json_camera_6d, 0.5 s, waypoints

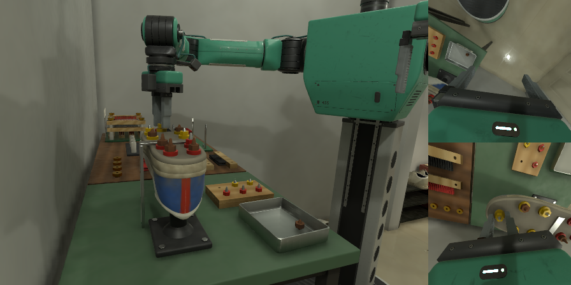R -129 -50 655, -3 98 21, 69 17 -70, 25. L 347 -82 392, -3 98 22, 69 18 -70, 110. Camera 286, 4 -98 -21
{"right": {"position": [-0.129, -0.050, 0.655], "rotation": [0.724, -0.117, 0.679, 0.689, 0.172, -0.704], "gripper": 0.025}, "left": {"position": [0.347, -0.082, 0.392], "rotation": [0.720, -0.129, 0.682, 0.693, 0.176, -0.699], "gripper": 0.110}}

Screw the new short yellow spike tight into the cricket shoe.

{"right": {"position": [-0.129, -0.050, 0.655], "rotation": [0.484, -0.161, 0.860, 0.874, 0.131, -0.467], "gripper": 0.003}, "left": {"position": [0.348, -0.082, 0.391], "rotation": [0.720, -0.128, 0.682, 0.693, 0.176, -0.699], "gripper": 0.110}}
